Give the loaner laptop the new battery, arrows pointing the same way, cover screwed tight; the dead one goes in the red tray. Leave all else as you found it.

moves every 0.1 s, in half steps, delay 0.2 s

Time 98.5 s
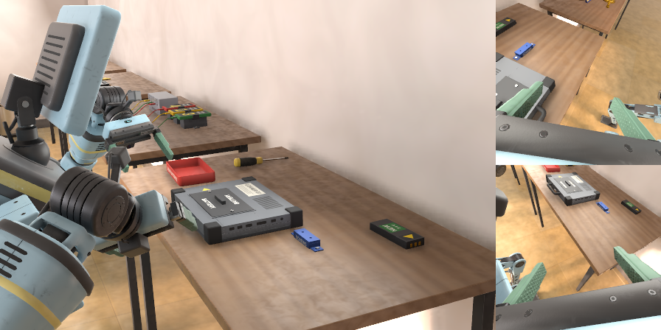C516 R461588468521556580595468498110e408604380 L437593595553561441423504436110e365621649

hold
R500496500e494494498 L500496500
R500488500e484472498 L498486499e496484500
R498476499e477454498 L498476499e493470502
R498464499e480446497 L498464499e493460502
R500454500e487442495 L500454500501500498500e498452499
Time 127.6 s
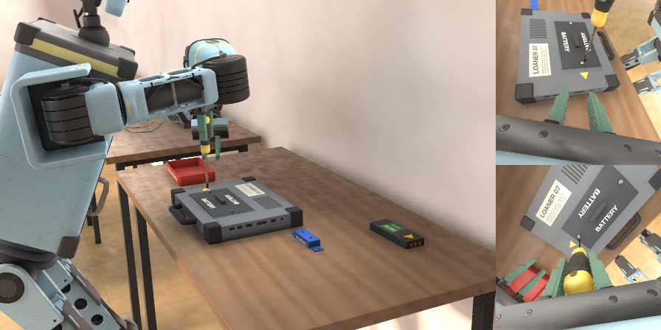C516 R467594653502600499455500411033e485543578 L466616684503565424400501496030e388585739

R498500499500500500500
hold
hold
R504504500501452498500
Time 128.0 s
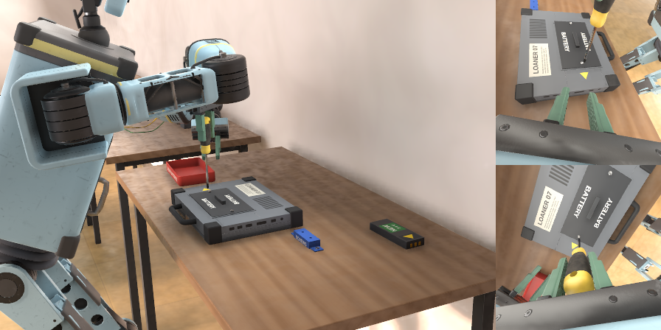C516 R467594653502600499451500413033e485543578 L466616684503565424400501496030e388585739

R506510500501404496500
R504514500501386496500
R500512500501384498500
R499508502503386499500
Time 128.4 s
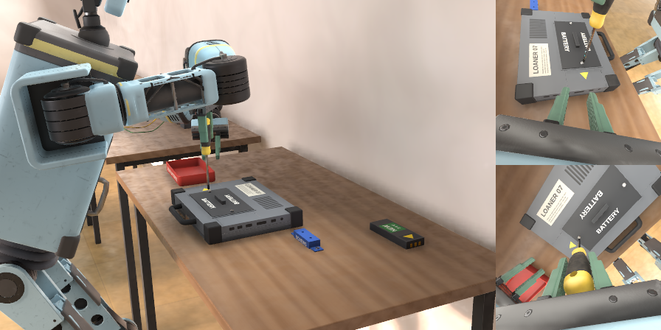C516 R468595652503600500484500401033e485544578 L466616684503565424400501496030e388585739

R499506502503386499500
R500506500501386498500
R500506500501388498500
R500506500500388500500
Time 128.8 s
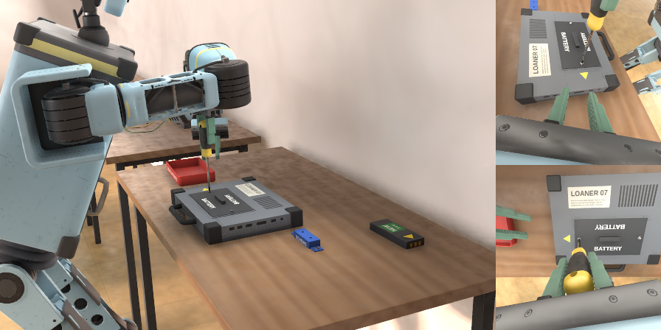C516 R468596653503600503572500431033e486546577 L466616684503565424400501496030e388585739

R500506500501388498500
R498506499501388498500
R501506498501388498500
R501506498501386498500
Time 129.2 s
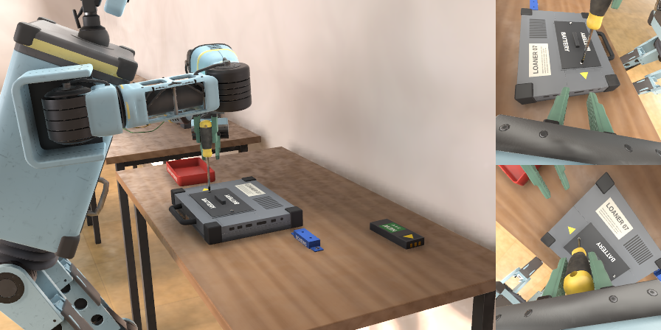C516 R467596653500600503600500508033e486548577 L466616684503565424400501496030e388585739

R501506498501386498500
R501506498501388498500
R501506498501388498500
R503506499501388498500
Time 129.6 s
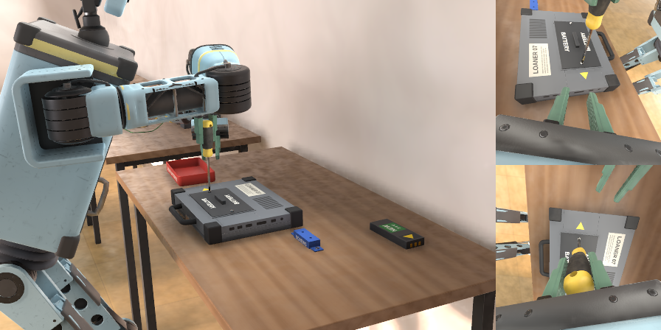C516 R467596653498600502568500573033e486549577 L466616684503565424400501496030e388585739

R503506499501388498500
R503506499501386498500
R503506499501384496500
R503506499503382499500
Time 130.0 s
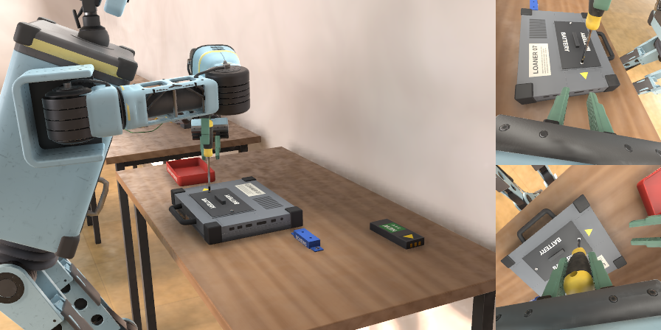C516 R467596652497600499491501600033e486549578 L466616684503565424400501496030e388585739

R503506499503382499500
R503502499501400498500
R502496501501446498500
R502490501500502500500
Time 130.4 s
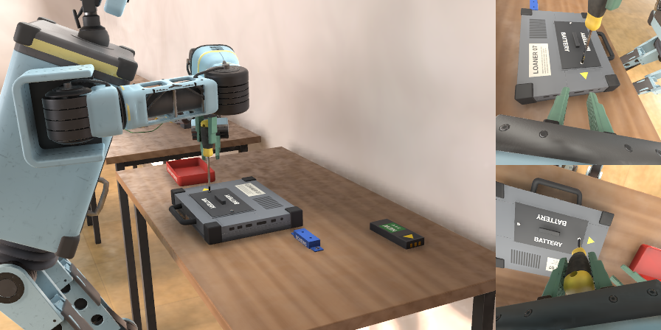C516 R467596652499600497418501557033e485549579 L466615684503565424400501496030e388585739

R500490500500562500500
R498496499500602500500
R497500501497616501500
R499500502497616501500 L500500500
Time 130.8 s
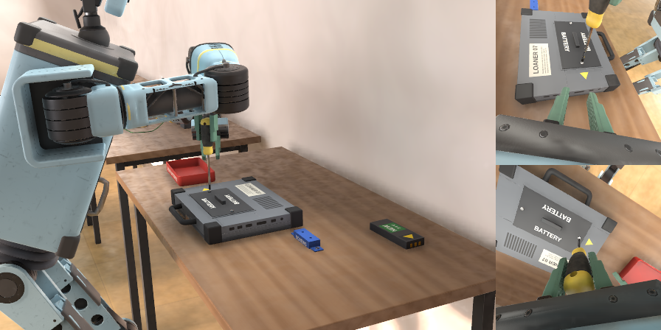C516 R467595652499600497416501554033e485549579 L466615684503565424400501496030e388585739

R499500502499618502500
R499500502500618500500
R499500502499614502500
R499498502499612502500
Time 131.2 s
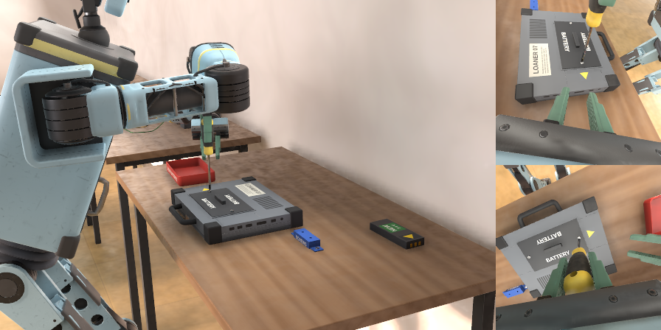C516 R467595652497600499499501600033e486548578 L466615684503565424400501496030e388585739

R501498503499612502500
R502500501497612501500
R502500501497612501500
R502500501498612499500
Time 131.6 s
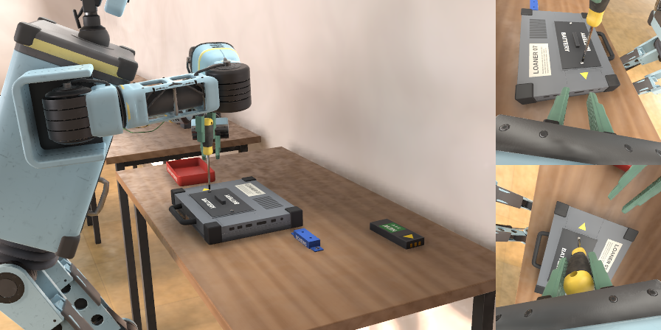C516 R467595653498600502574500567033e486547577 L466615684503565424400501496030e388585739

R502500501498612499500
R500500500499612502500
R500500500499612502500
R503500499497612501500
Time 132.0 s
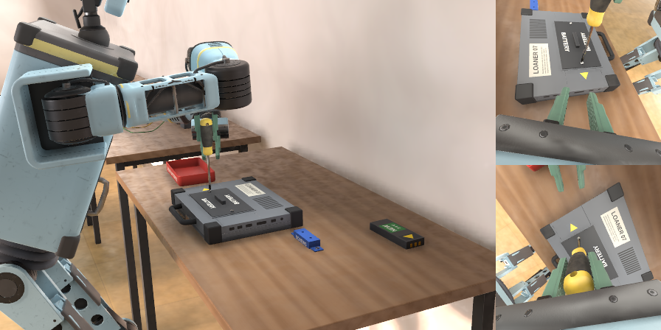C516 R468595653500600503600500500033e486546577 L466615684503565424400501496030e388585739

R503500499497614501500
R501500498498618499500
R501500498500618500500
R500500500499616502500
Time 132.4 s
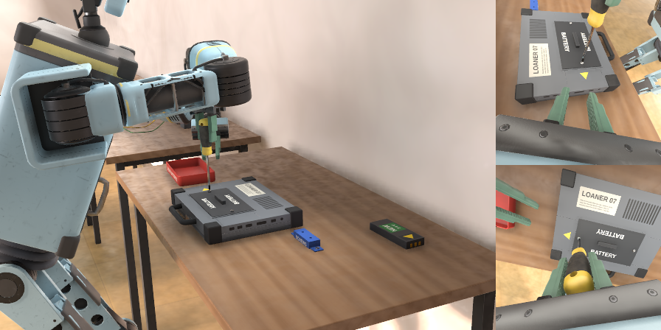C516 R468595653503600502566500425033e486544577 L466615684503565424400501496030e388585739

R501498498499618502500
R499500497497614501500
R498506499497578501500
R500512500500532500500
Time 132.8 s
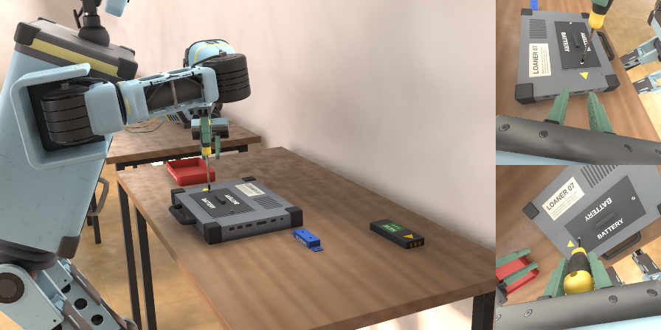C516 R468595652504600500484501401033e485542578 L466615684503565424400501496030e388585739

R500512500
R500506500500500500500
hold
hold
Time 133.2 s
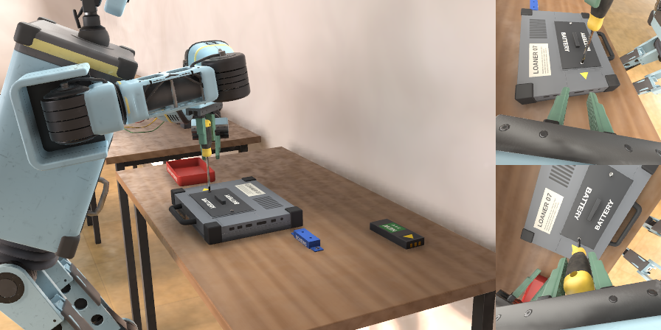C516 R468596652504600499451501413033e485542578 L466615684503565424400501496030e388585739

R500506500500450500500
R502506501501402498500
R502506501503382499500
R501506503500380500500
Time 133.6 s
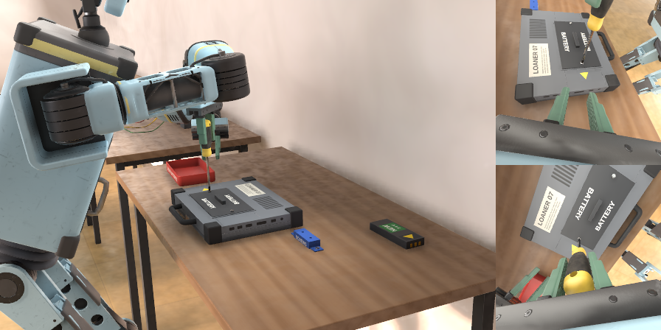C516 R468596652504600499463501407033e485543578 L466616684503565424400501496030e388585739

R499506502501380498500
R499506502501380498500
R500506500503382499500
R500506500503384499500
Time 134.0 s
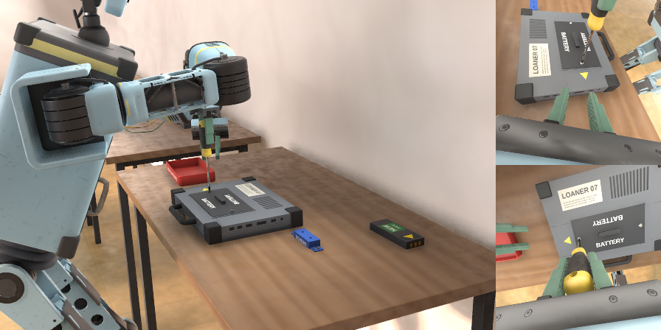C516 R468596653503600502557500418033e486545577 L466615684503565424400501496030e388585739

R500506500501386498500
R500506500501386498500
R500506500501386498500
R500506500501386498500
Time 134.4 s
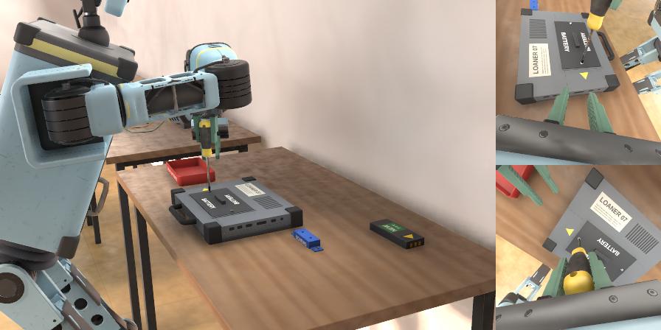C516 R467596653501600503599500489033e486546577 L466615684503565424400501496030e388585739

R501506498503386499500
R501506498503386499500
R501506498501384498500
R501506498501384498500
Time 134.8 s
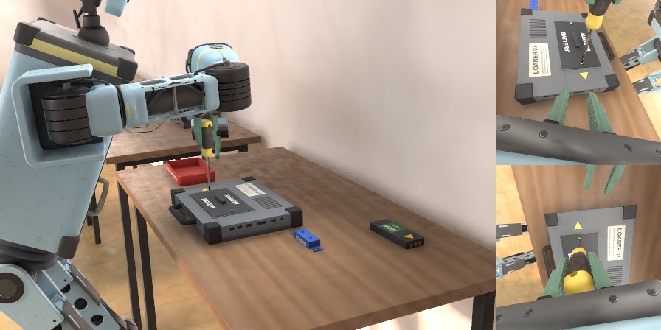C516 R467596653498600502581500558033e486548577 L466615684503565424400501496030e388585739

R501506498501384498500
R503506499503384499500
R503506499503382499500
R503506499501380498500
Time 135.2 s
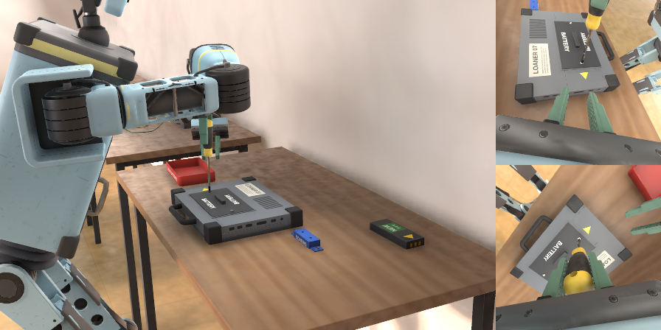C516 R467596652497600499499501600033e486549578 L466615684503565424400501496030e388585739

R503506499501380498500
R503506499503380499500
R503502499503406499500
R502494501501452498500
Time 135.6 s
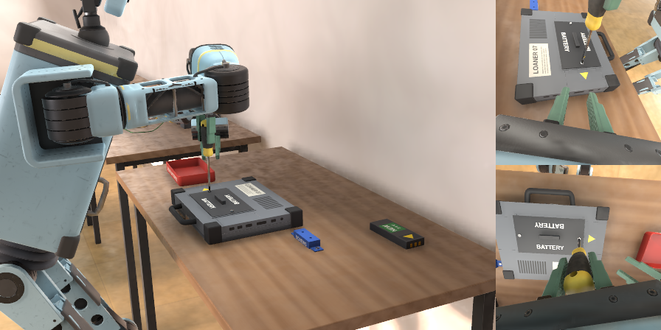C516 R467596652499600497422501563033e485549579 L466615684503565424400501496030e388585739

R500490500500512500500
R500492500500570500500
R500498500499606502500
R499500502497616501500
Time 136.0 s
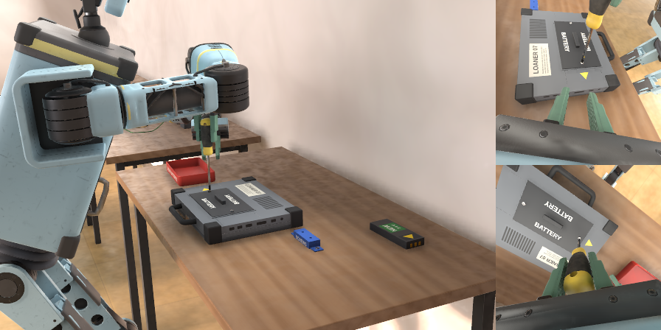C516 R467595652500600497410501543033e485548579 L466615684503565424400501496030e388585739

R499500502497618501500
R497498503499618502500
R499498502500616500500
R499500502500614500500
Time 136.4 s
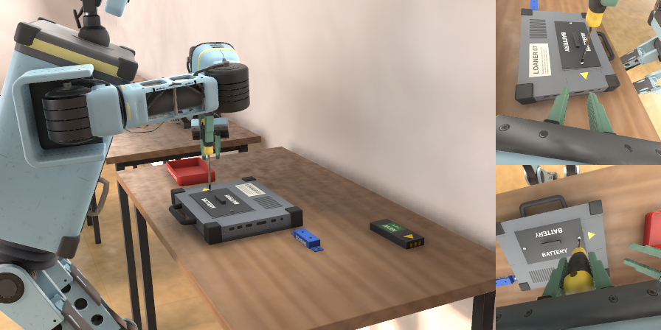C516 R467595652498600498481501598033e486548578 L466615684503565424400501496030e388585739

R499500502499612502500
R502500501497612501500
R502500501497612501500
R502500501499612502500
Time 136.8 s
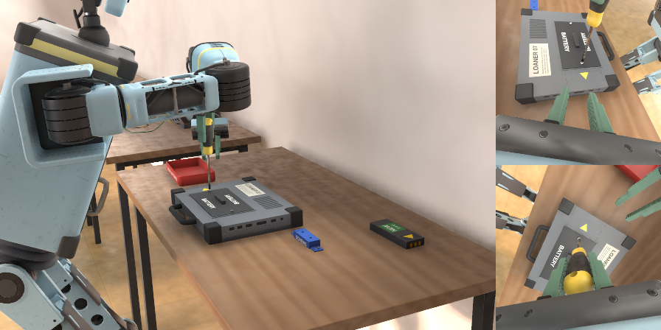C516 R467595653498600502553500585033e486547577 L466615684503565424400501496030e388585739

R502500501500612500500
R502500501498612499500
R500500500497612501500
R500500500499612502500
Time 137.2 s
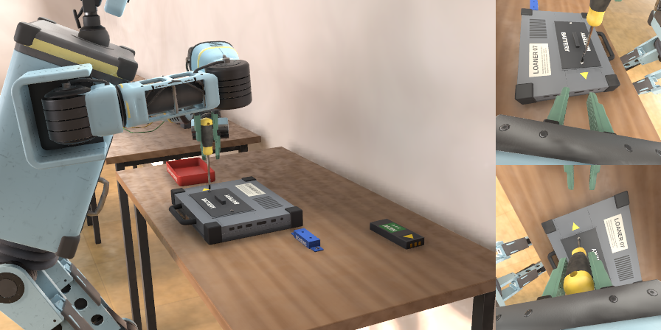C516 R468595653500600503599500517033e486546576 L466615684503565424400501496030e388585739

R503500499499612502500e498482499
R503500499499614502500
R501498498497618501500
R501500498497618501500
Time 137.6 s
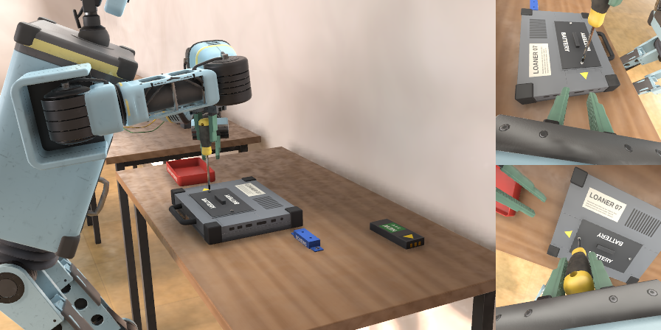C516 R468595653502600503578500438033e486543577 L466615684503565424400501496030e388585739

R501500498498618499500
R499500497498618499500
R498500499499610502500
R500506500499568502500
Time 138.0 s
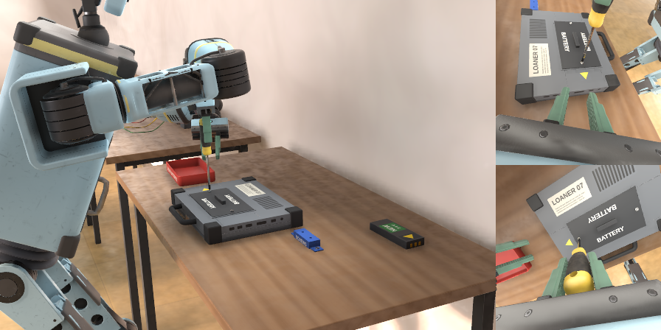C516 R468595652504600500502500400033e485540577 L466616684503565424400501496030e388585739

R500514500500524500500
R500512500500504500500
hold
hold
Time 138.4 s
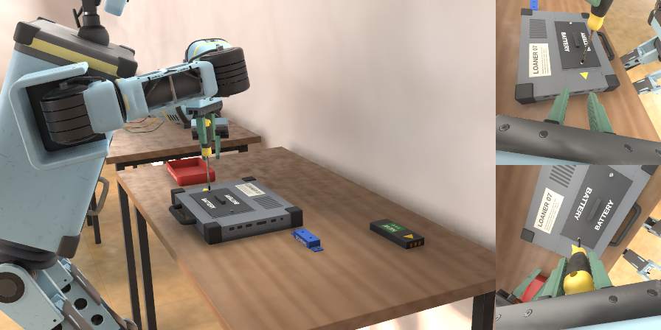C516 R468596652504600499451501413033e485540578 L466615684503565424400501496030e388585739

R500506500500450500500
R502506501501400498500
R501506503501382498500
R499506502501382498500
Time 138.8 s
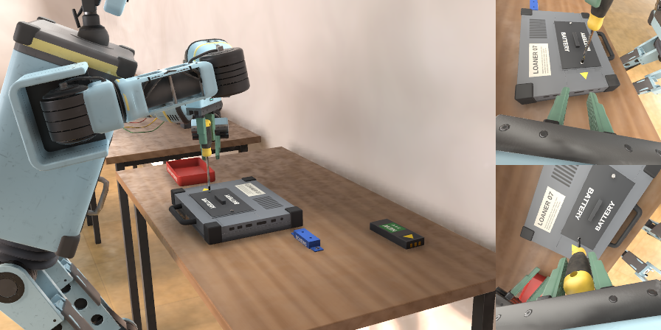C516 R468596652504600499463501407033e485540578 L466616684503565424400501496030e388585739

R500506500503380499500
R500504500502380501500
R500504500500382500500
R499504502501384498500
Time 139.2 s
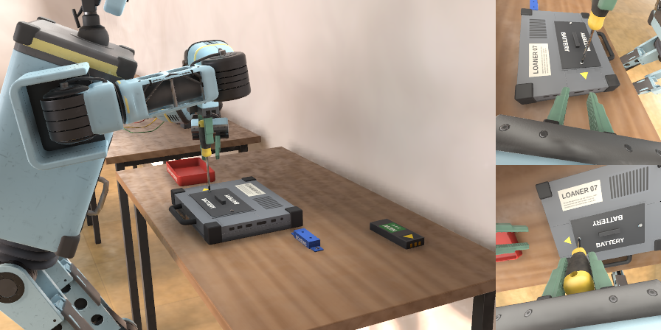C516 R468596653504600502548500412033e486542577 L466615684503565424400501496030e388585739

R500504500501386498500
R500504500503386499500
R501504498503386499500
R500504500501386498500
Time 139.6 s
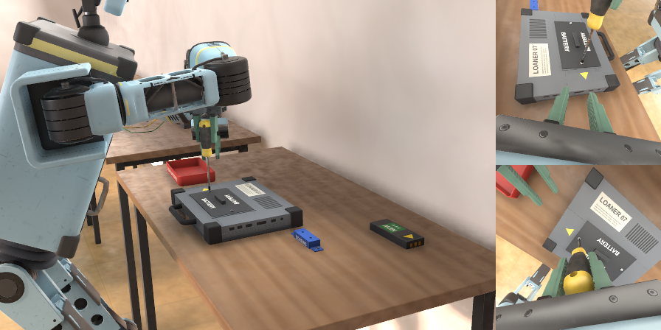C516 R467596653501600503598500479033e486544577 L466615684503565424400501496030e388585739

R500504500501386498500
R501504498501386498500
R501504498503386499500
R501504498503386499500
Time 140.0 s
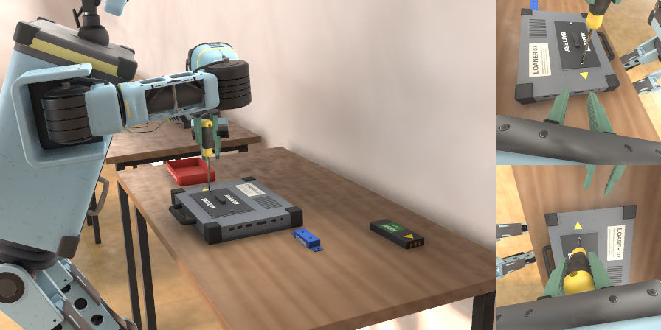C516 R467596653498600502575500567033e486547577 L466615684503565424400501496030e388585739

R501504498501384498500
R503504499501382498500
R503504499501380498500
R503504499503380499500
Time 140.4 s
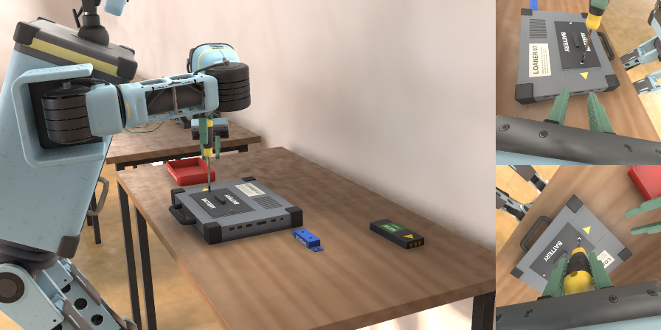C516 R467596652497600500510501599033e486547578 L466615684503565424400501496030e388585739

R503504499503380499500
R503504499503380499500
R503500499501406498500
R502494501501452498500
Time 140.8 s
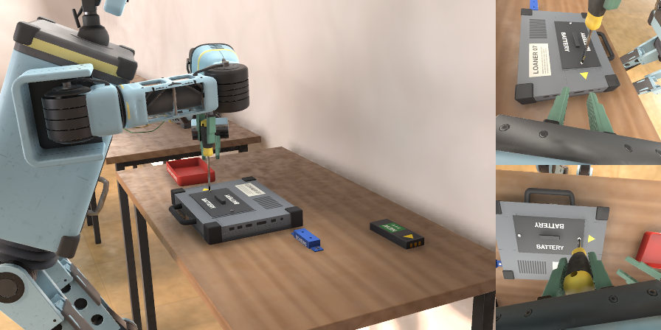C516 R467596652498600497430501571033e485548579 L466615684503565424400501496030e388585739

R500490500500512500500
R500492500500572500500
R500496500500606500500
R499498502499616502500
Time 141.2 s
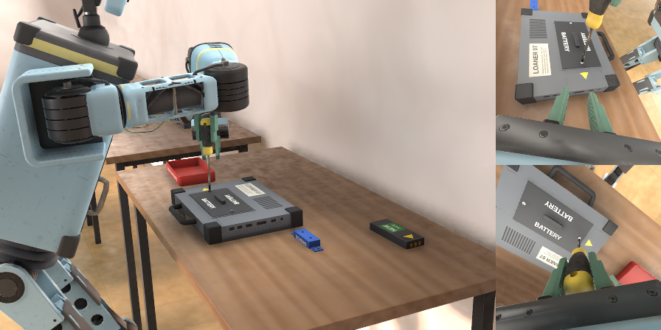C516 R467595652499600497413501549033e485547579 L466615684503565424400501496030e388585739

R499500502499618502500
R499500502497618501500
R499500502497616501500
R499500502499614502500
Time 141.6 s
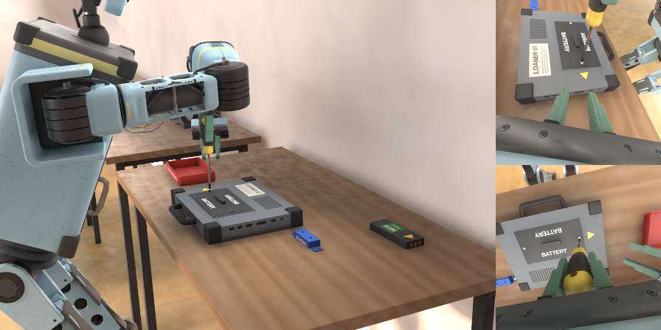C516 R467594652498600499471501596033e485547578 L466615684503565424400501496030e388585739

R499500502500612500500
R500500500498612499500
R502500501499612502500
R502500501499612502500
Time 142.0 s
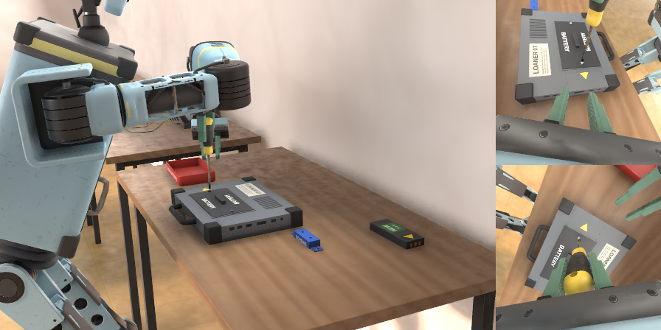C516 R467594653498600501553500585033e486546577 L466615684503565424400501496030e388585739

R502498501497612501500
R500498500497612501500e499480497
R502500501500612500500
R503500499500612500500
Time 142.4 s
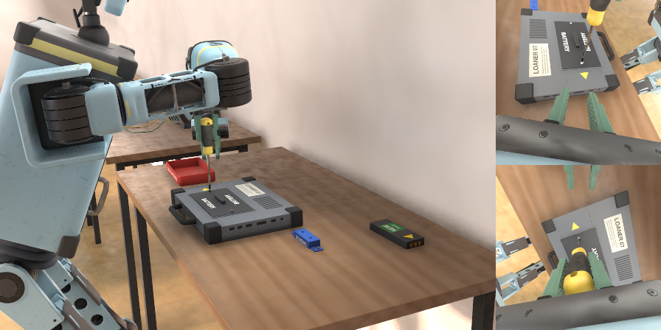C516 R468594653500600503599500517033e486545577 L466615684503565424400501496030e388585739

R502500501499612502500
R500500500497614501500
R501500498497616501500 L500500500
R501500498497618501500
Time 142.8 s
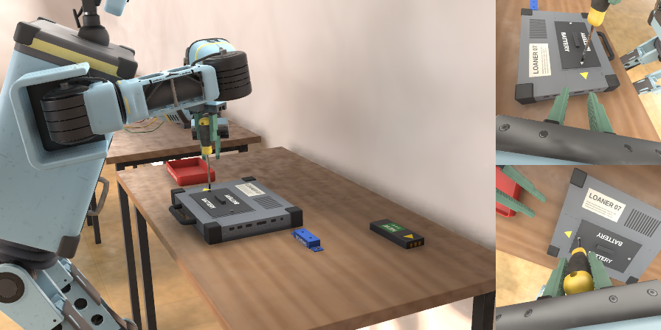C516 R468594653502600503578500438033e486541576 L466615684503565424400501496030e388585739

R501500498499618502500
R499500497498618499500
R499500497498610499500
R500506500500568500500
